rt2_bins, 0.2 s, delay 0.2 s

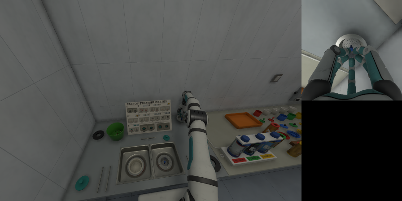R 755 -247 923, 0 0 -100, 94 -34 0, 19, tips 0 -18 147, 17 -5 146, 10 15 147, -10 14 146, -17 -5 147. Base. Camera 31 174 1649, 81 -10 -57, -13 -99 0

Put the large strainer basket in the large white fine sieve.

0 128 127 118 128 128 128 224 128 128 128 128 128 128 128 128 128 128 128 128 128 128 128 128 128 128
